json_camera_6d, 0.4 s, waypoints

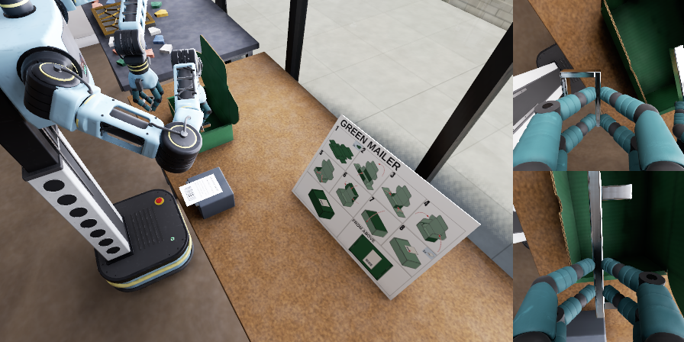R -205 -181 1042, -1 58 81, 92 -31 23, 6, tips 18 -11 130, 19 11 131, -19 12 130, -19 -10 131. L -354 -227 1034, 1 61 79, 100 0 -1, 0, tips 19 7 131, 19 -9 131, -19 -8 131, -19 8 130. Base. Camera 1629, -1 -61 -79
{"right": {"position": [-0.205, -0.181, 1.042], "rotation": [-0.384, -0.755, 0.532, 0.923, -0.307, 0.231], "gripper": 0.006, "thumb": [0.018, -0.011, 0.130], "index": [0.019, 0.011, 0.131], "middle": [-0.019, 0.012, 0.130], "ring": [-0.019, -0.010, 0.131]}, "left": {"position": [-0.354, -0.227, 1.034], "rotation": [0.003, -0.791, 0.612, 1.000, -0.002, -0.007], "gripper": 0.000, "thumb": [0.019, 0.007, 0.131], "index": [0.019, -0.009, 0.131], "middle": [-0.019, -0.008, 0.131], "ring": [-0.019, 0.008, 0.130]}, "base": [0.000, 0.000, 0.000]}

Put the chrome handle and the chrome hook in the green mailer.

{"right": {"position": [-0.205, -0.206, 1.137], "rotation": [-0.414, -0.752, 0.514, 0.910, -0.338, 0.239], "gripper": 0.000, "thumb": [0.018, 0.004, 0.123], "index": [0.019, -0.015, 0.115], "middle": [-0.019, -0.011, 0.118], "ring": [-0.020, 0.014, 0.118]}, "left": {"position": [-0.354, -0.227, 1.034], "rotation": [0.012, -0.793, 0.609, 1.000, 0.008, -0.010], "gripper": 0.000, "thumb": [0.019, -0.010, 0.123], "index": [0.019, 0.018, 0.114], "middle": [-0.019, 0.017, 0.116], "ring": [-0.019, -0.018, 0.115]}, "base": [0.000, 0.000, 0.000]}
